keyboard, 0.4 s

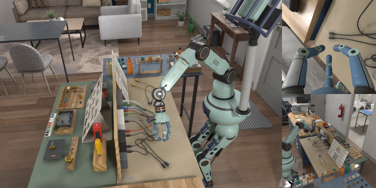R 110 964 954, 11 83 -55, -10 56 82, 26, tips 0 -21 146, 18 11 147, -18 11 147. Base. Camera 1965, -1 57 82, 100 2 0

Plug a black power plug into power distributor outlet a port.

> d5 f34 s32 i5 q25 j5
